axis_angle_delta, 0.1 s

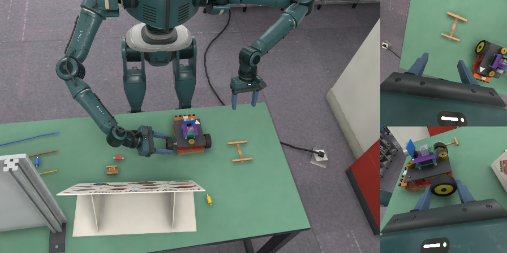R 521 -36 41, 0 90 -43, 100 0 -1, 58. L 443 271 155, 31 3 -95, 9 -100 -1, 72. Base. Camera 1193 -172 1194, -53 17 -83, 17 98 9

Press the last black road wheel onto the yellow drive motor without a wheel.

right position: 0.0 0.7 0.0; rotation: 0.36 -0.71 -0.60 0.1; gripper: 4.8
left position: 0.0 0.0 0.0
base: 0.0 0.0 0.0
